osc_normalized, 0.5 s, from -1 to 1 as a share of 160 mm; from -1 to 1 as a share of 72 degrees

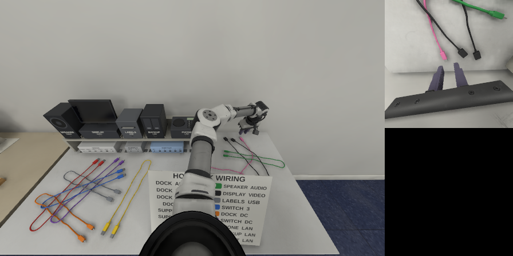R 845 -331 82, 23 5 -97, -23 97 0, 25. Base. Head 0 43. Camera 253 0 674, 73 0 -68, 0 -100 0

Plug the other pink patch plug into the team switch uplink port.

[0.056, -0.049, -0.114, 0.005, 0.002, 0.005, 0.55, 0.000, 0.000, 0.000, 0.000, 0.000]
